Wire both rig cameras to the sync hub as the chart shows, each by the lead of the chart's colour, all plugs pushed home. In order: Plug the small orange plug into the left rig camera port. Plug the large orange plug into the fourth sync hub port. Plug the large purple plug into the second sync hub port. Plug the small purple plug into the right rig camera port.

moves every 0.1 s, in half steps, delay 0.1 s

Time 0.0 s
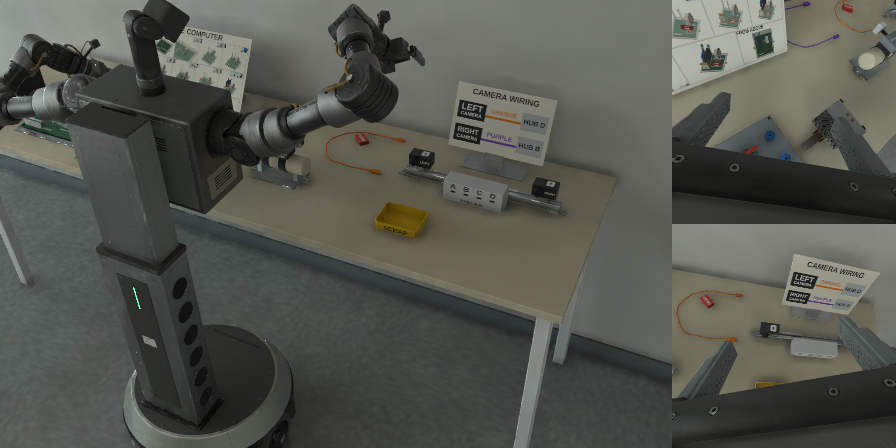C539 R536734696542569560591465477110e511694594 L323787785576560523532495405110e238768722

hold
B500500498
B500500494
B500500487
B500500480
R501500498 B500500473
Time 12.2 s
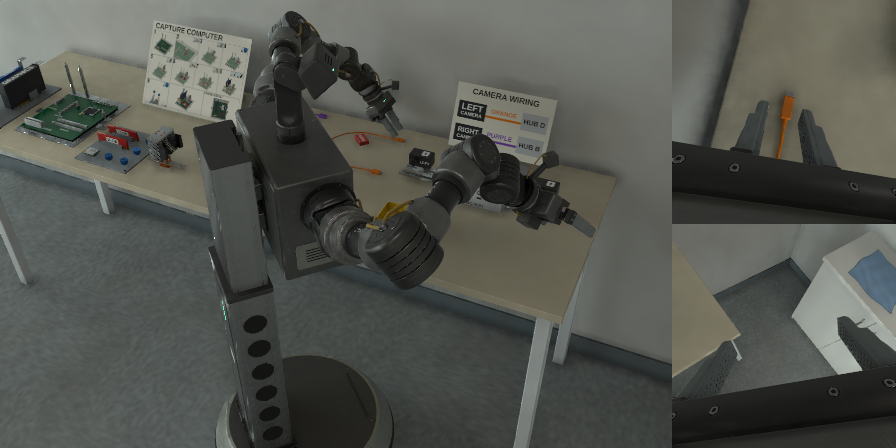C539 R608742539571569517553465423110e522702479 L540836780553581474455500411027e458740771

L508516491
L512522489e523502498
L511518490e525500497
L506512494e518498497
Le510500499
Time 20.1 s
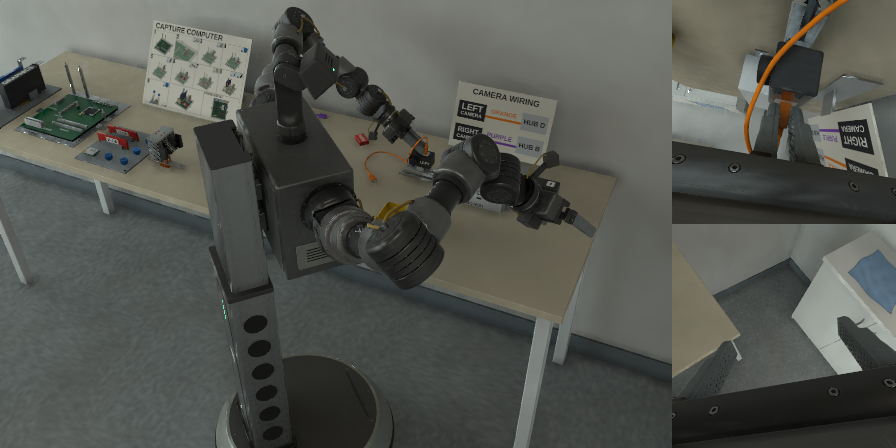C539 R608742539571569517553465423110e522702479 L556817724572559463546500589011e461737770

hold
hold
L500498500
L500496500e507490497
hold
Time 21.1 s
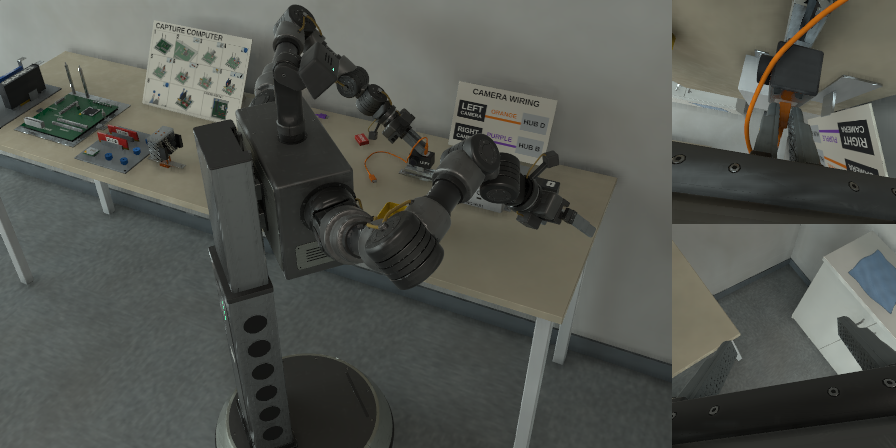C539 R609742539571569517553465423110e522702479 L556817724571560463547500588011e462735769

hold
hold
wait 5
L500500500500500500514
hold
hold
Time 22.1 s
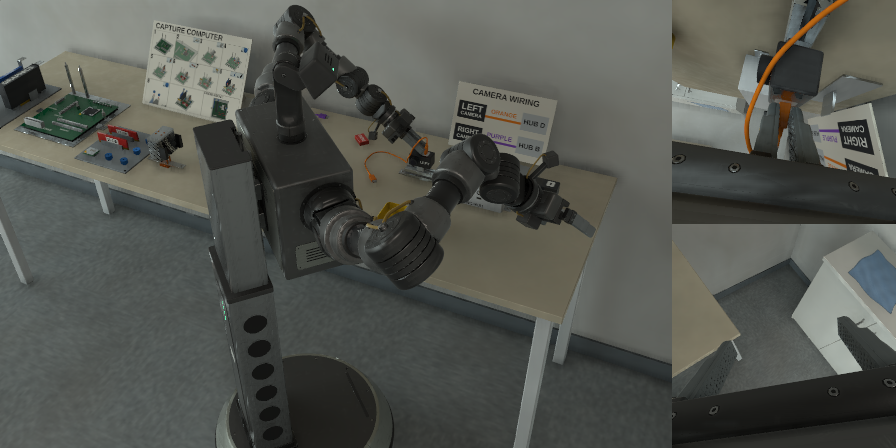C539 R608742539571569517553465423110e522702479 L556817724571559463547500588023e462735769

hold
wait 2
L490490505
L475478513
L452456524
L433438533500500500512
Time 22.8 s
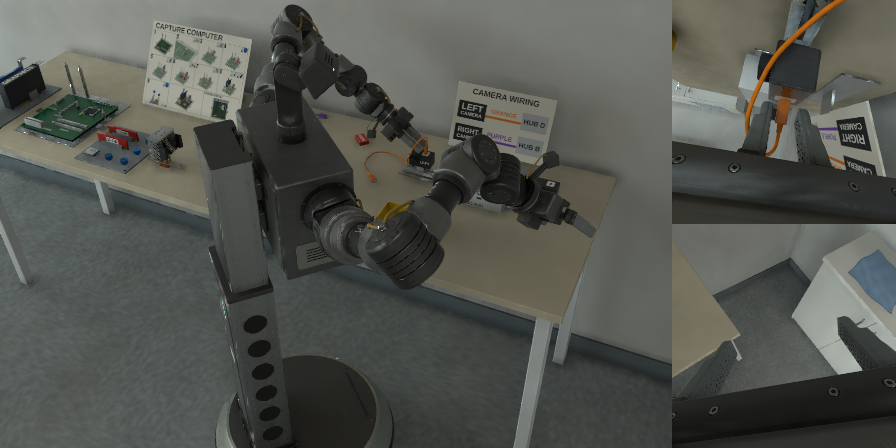C539 R609742539571569517553465423110e522702479 L553814726571559463547500589025e453734770

L427426536e353542496
L434422532e360590493
L453438522
L471458515
L487480506
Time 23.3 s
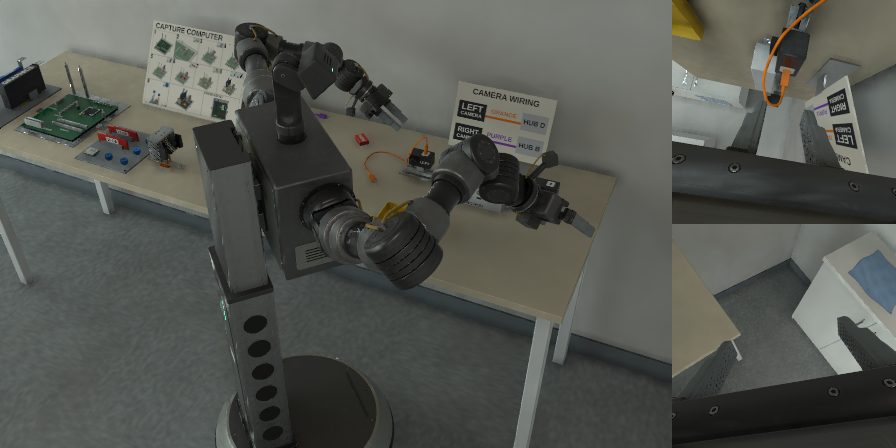C539 R608742539571568517553465423110e522702479 L538798734572559463546500589037e426751768

hold
hold
hold
hold
hold
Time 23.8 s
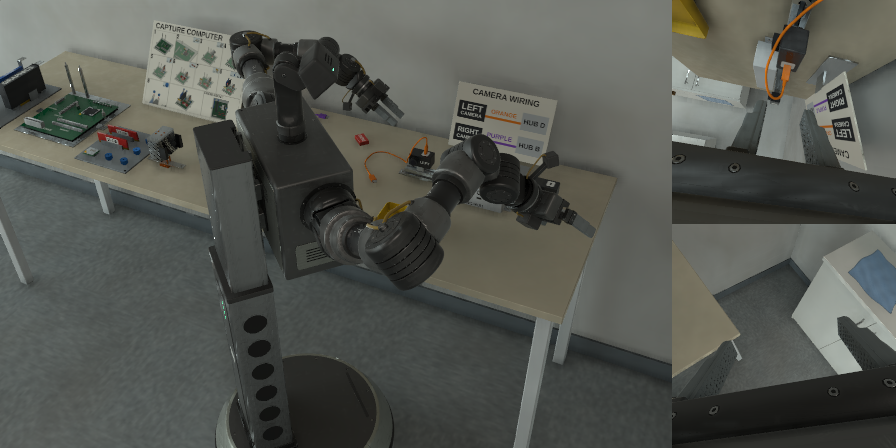C539 R608742539571569517553465423110e522702479 L537796734571559463546500589037e425752768

hold
hold
L498502499504502498500
L497504501507506497500
L494506501509510497500
L494508501513512494500
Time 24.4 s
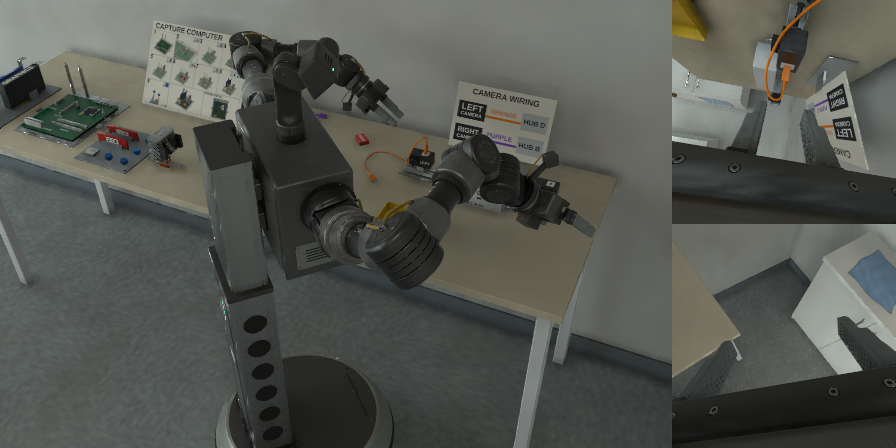C539 R608742539571569517553465423110e522702479 L537797734571560463549496587037e425753768

L494510498518516495500
L491512499522520492500
L491514499524522492500
Re502500501 L489516498528526490500e498514499
L489516495531530489500e501510498
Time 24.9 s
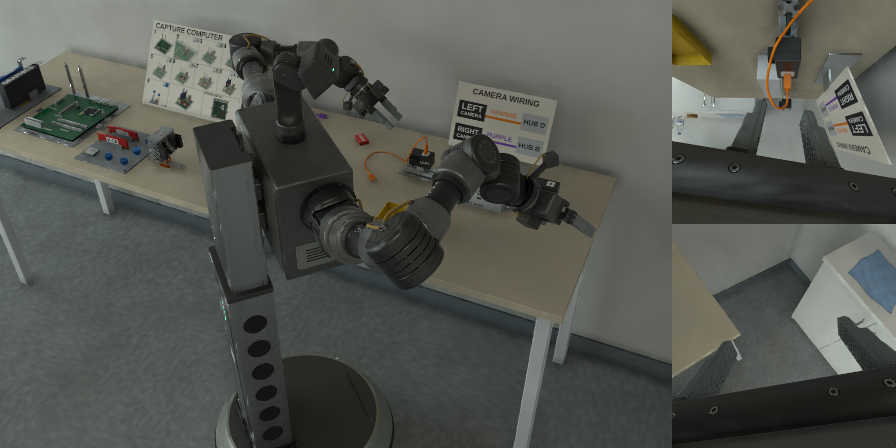C539 R608742539571569517553465423110e522702479 L535800734569562462561479577037e424754768

Re500500500 L490516494533536486500e502516501
Re500500500 L488522492535538487500e503516499
L489522491536540485500e506516499
L487524487539544484500e508514503
L488522485540548483500e511516502
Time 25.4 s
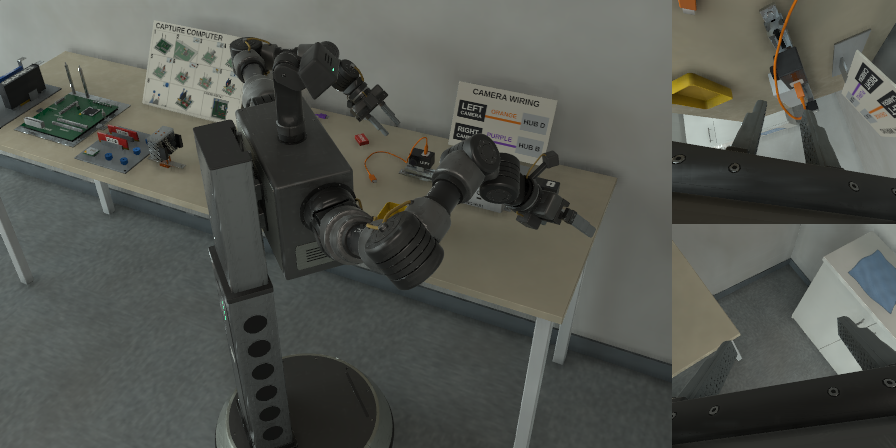C539 R608742539571569517553465423110e522703479 L532805732564565459576453545037e425758768

L489522484541552481500e509512501
L490524482540554478500e515516503
L491524480541558477500e515516503
L490522479543560478500e521512504
L490520479543564478500e521508504
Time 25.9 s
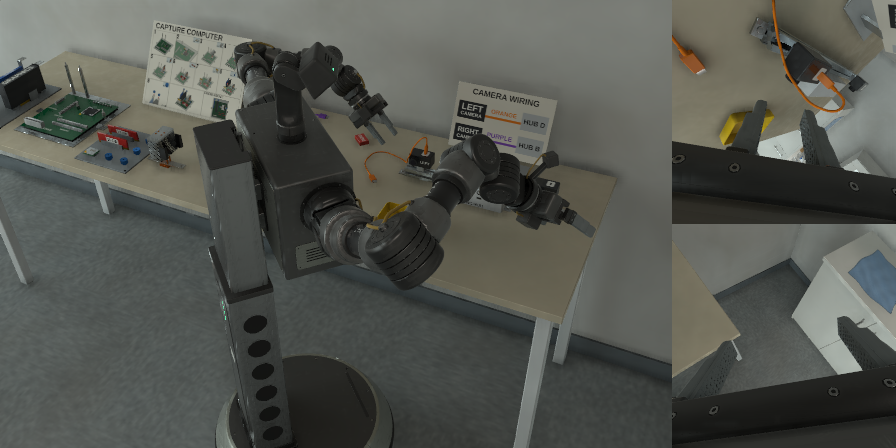C539 R608742539571569517553465423110e522702479 L529811728557569455573432488037e429761769

L490520479542566475500e527506506
L491520480541568474500e527504506
L490518482540568476500e526502505
L489516484540568476500e532498506
L487514487538570474500e532494506
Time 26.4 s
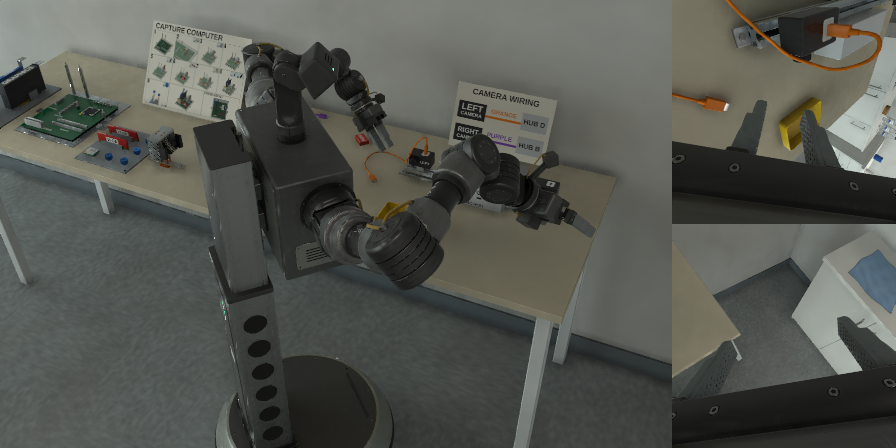C539 R608742539571569517553465423110e522702479 L527815723545575451534435432037e436762770

L486514489537570476500e532490506
L487512491535570475500e530490505
L486510496534568477500e526484505
L486508500533566478500e526480505
L484506502529564481500e526480505
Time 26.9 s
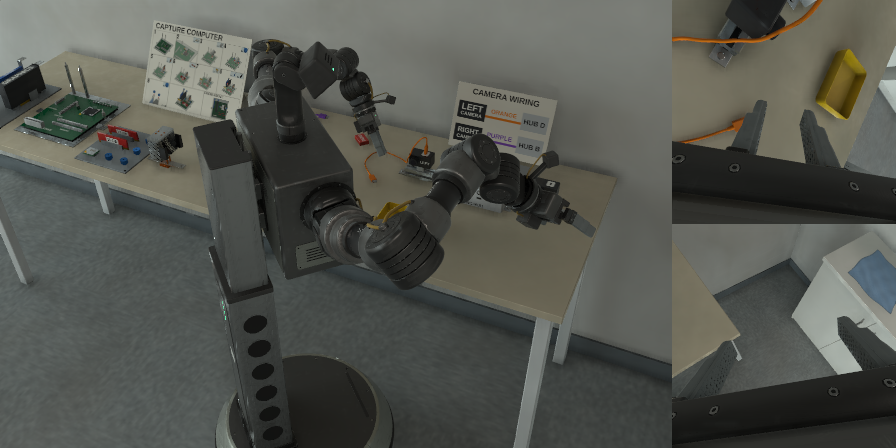C539 R608742539571569517553465423110e522703479 L524819721532582452474459413037e442759771

L484504506528562482500e522482502
L485504509524558485500e521478504
L484504511523556486500e519478503
L485502512522552488500e518474502
L485500512519546489500e512478500
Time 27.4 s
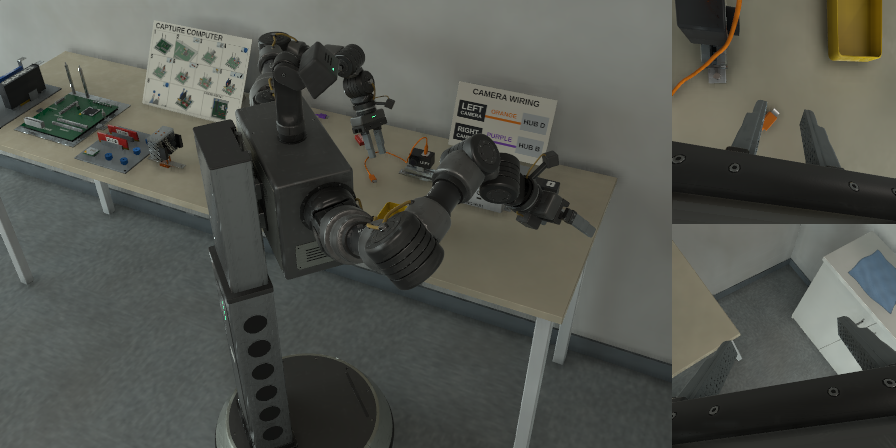C539 R608742539571569517553465423110e522702479 L520820723521588457429484432037e447753772

L487498513517542492500e514478500
L486498515514538493500e508480498
L489498514513532494500e506482502
L491498511510526495500e506486499
L492498509508522498500e509488501
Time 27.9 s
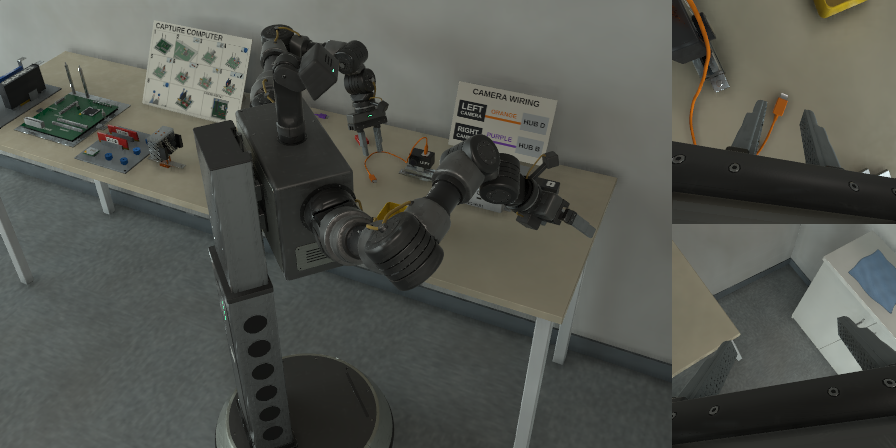C539 R608742539571569517553465423110e522702479 L517819726515592463410497457037e449749772

L493498507506516499500e504492500
L495498504503510499500e504492498
hold
L500500500501502498500
L500500500
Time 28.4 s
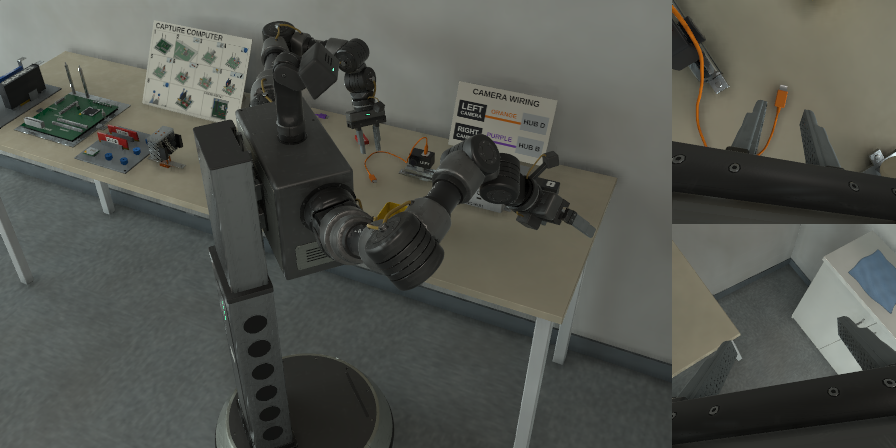C539 R608742539571569517553465423110e522702479 L515819727512593465406500467037e450747772

hold
hold
L500504500500500500494
L500512500
L499524497
L502536494
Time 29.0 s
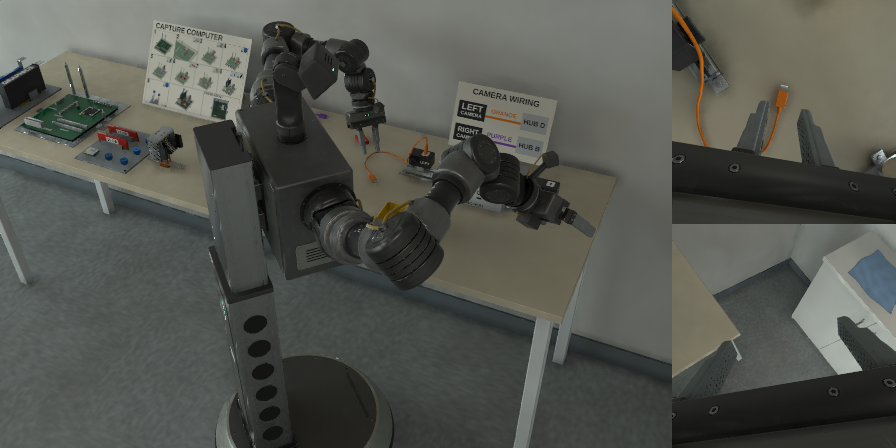C539 R608742539571569517553465423110e522702479 L515821727512593465406500467031e450748772

L502546494
L503554492499502502500
L503558492
L503558492
L502552494
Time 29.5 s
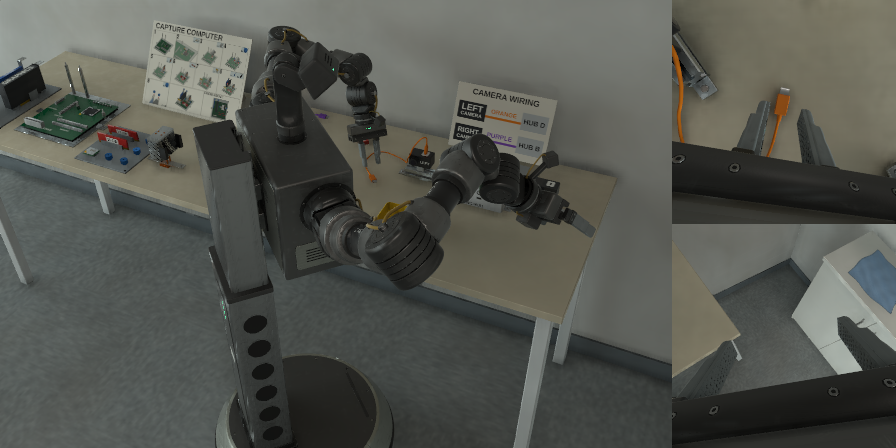C539 R608742539571569517553465423110e522702479 L516833726511593465405499468031e454753772

L502542494
L500530496
L499518497
hold
L500502500
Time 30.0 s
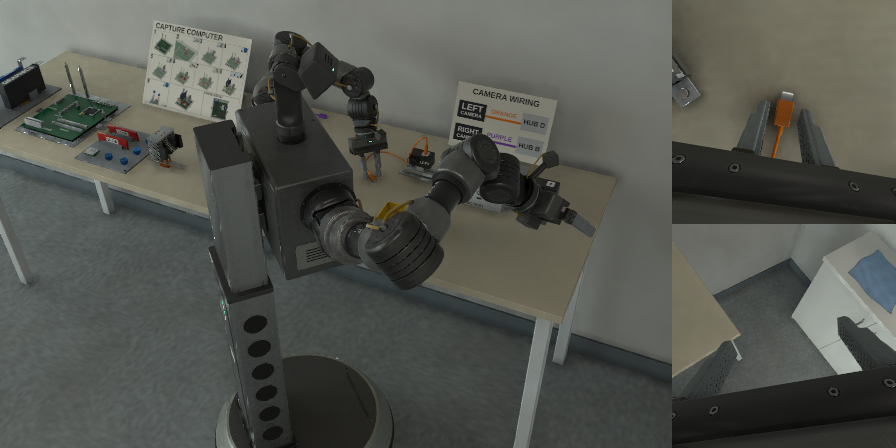C539 R608742539571569517553465423110e522702479 L516841724511593465405499468031e455756772

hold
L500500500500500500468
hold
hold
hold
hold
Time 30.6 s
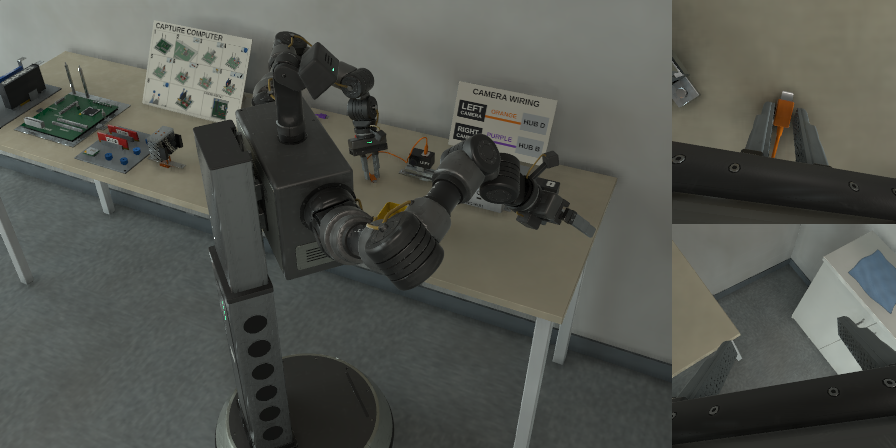C539 R608742539571569517553465423110e522702479 L516842724511593465405499468016e455756772

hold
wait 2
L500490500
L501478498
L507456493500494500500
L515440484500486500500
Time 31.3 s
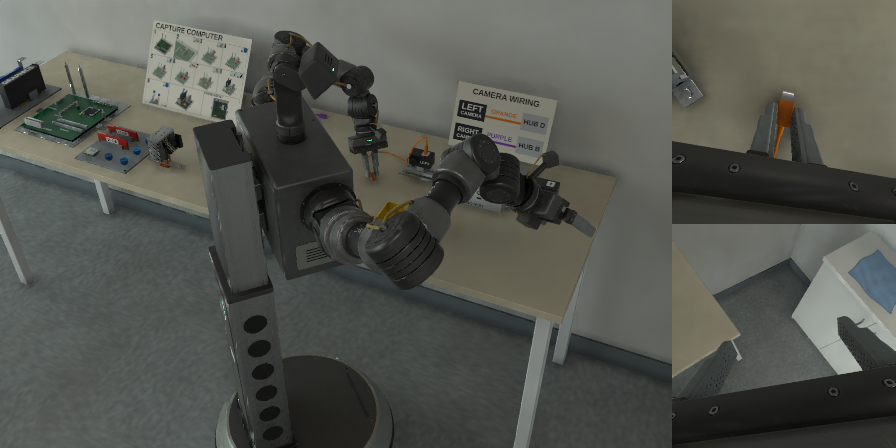C539 R608742539571569517553465423110e522702479 L517837724512593465406499467016e455754772

L532428468500474500500
L548428452500460500500e538466496
L563436439500446500500
L572448432500436500500
L579460429500432500500
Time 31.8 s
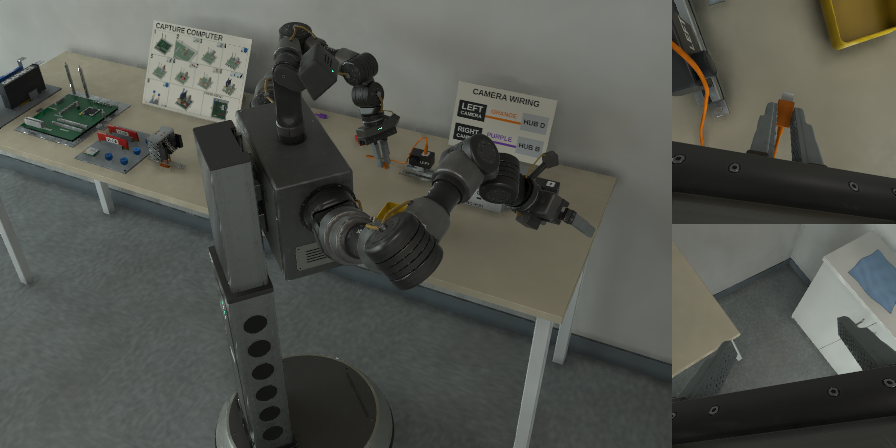C539 R608742539571569517553465423110e522703479 L529821712524593472424500435016e466747770

L582472432500432500500
L585484434500432500500
L588494433499430497500
L589506436501430498500
L588516440501430498500e645472401
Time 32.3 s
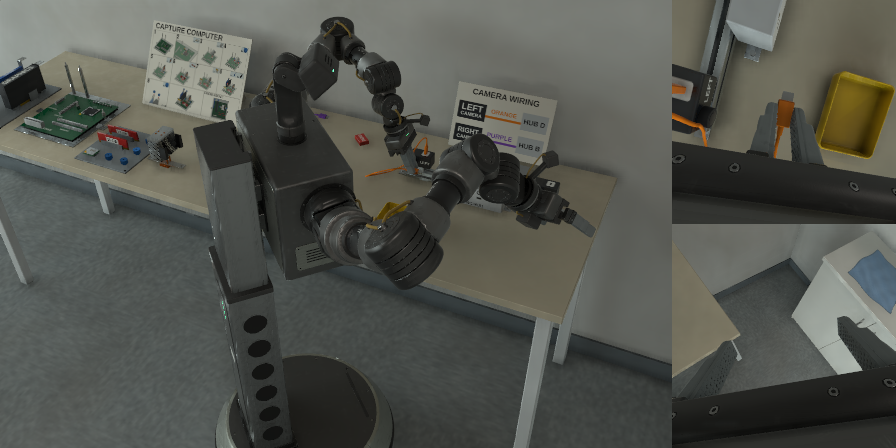C539 R608742539571569517553465423110e522703479 L550818695535593490473500404016e501740756

L587522442500430500500e636464385
L586522444501430498500e623452368
L585524443501430498500e610460359
L580522442501430498500e593470355
L580522442500428500500e580486354
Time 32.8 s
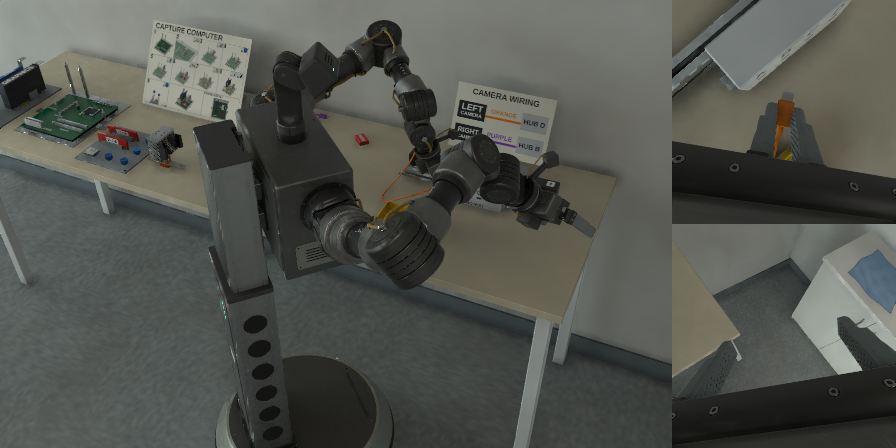C539 R609742539571569517553465423110e522702479 L571824681535593512531500405016e530732724

L579524444500428500500e568502354
L579526444500430500500e556510350
L577528450501432498500e544524357
L570528464501440498500
L556528484501450498500
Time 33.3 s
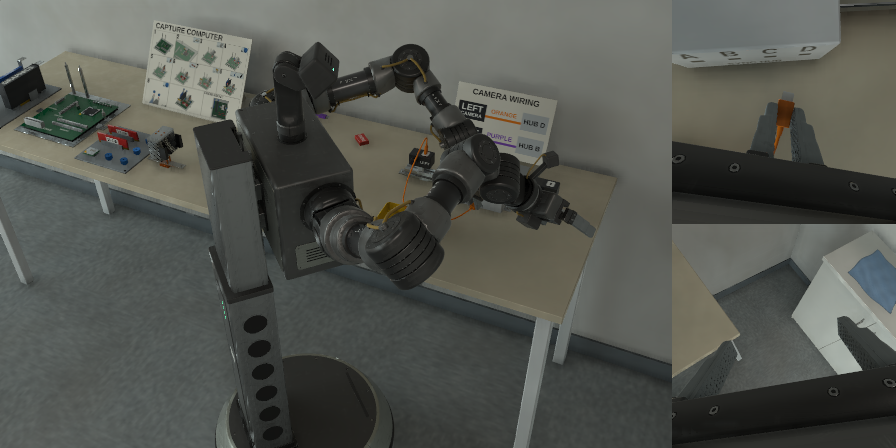C539 R609742539571569517553465423110e522702479 L590830668523593530578501438016e543736689

L537526502498464499500
L519518515498476499500
L507510514
hold
hold
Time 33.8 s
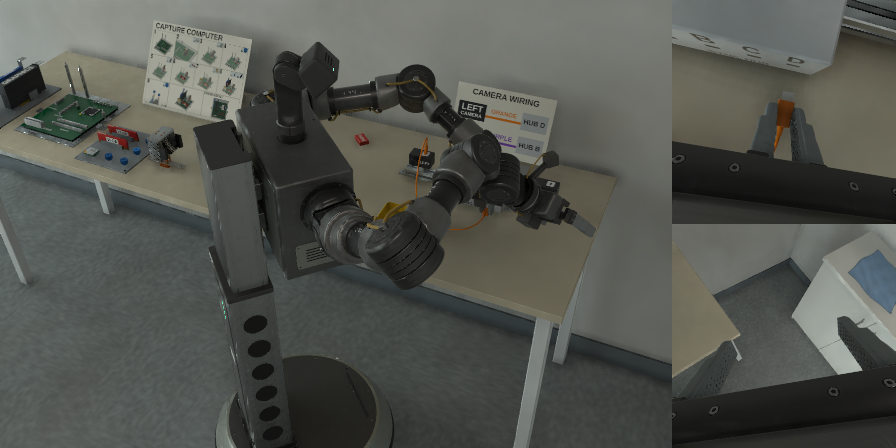C539 R608742539571569517553465423110e522702479 L595834669518593533588500453016e544742683

hold
L501500506
L504498512
L508498522
L510498525
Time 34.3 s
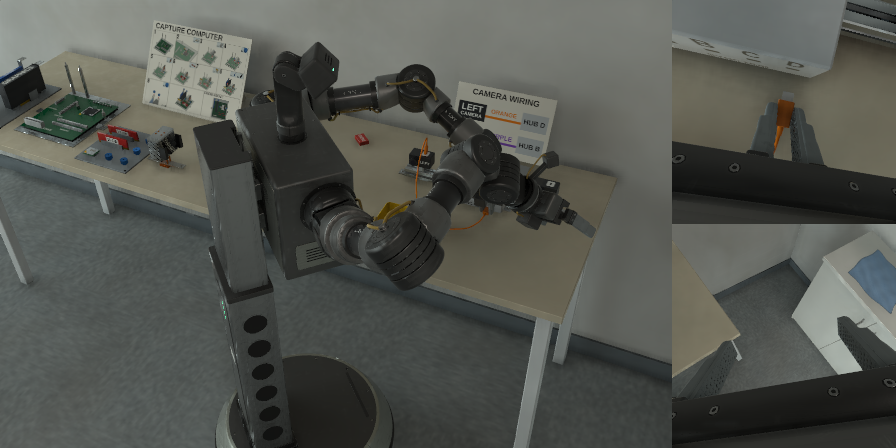C539 R608742539571569517553465423110e522702479 L596834671517593533588500453016e544742684

L513500528
L515500529
L513500528
L510500521
L509500520
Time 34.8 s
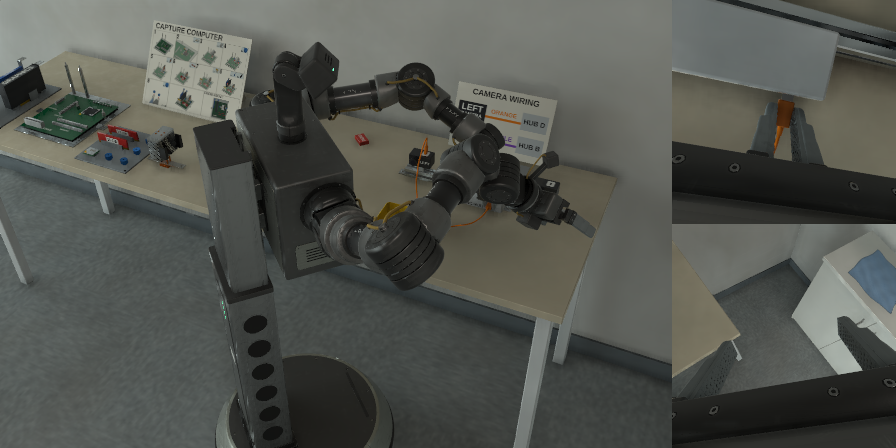C539 R608742539571568517553465423110e522702479 L599834676517593532588500453016e544742687

hold
L508500517504498498500
hold
L507500519
hold
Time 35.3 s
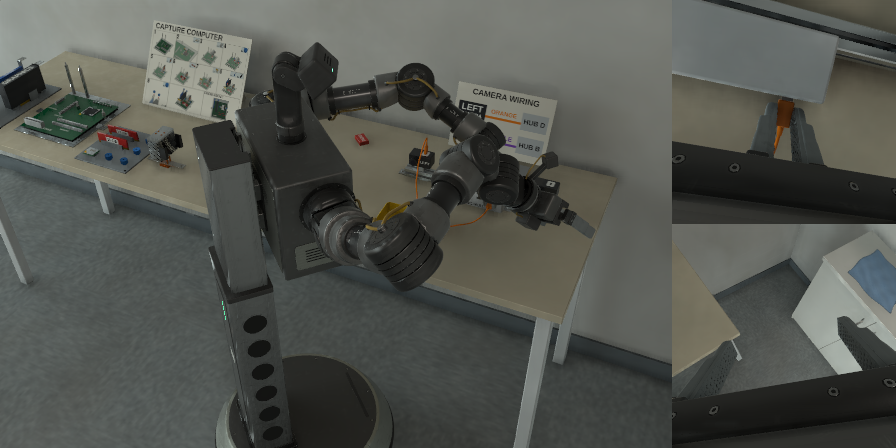C539 R608742538571568517553465423110e522702479 L599834676516593532588500453016e544742687

L509500520
L506500513
L507500514
L506500516
L508500517
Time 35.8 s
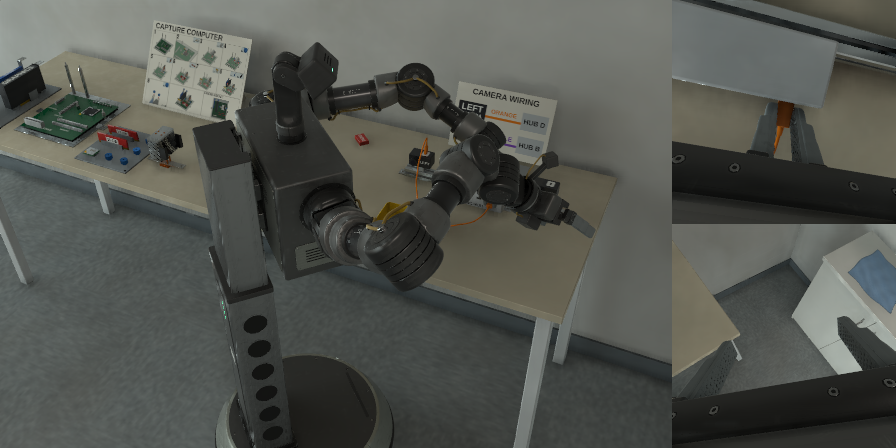C539 R608742538571568517553465423110e522702479 L599834677516593532589500453016e544743687

hold
hold
hold
L501502503501500498500
L499500502504500498500
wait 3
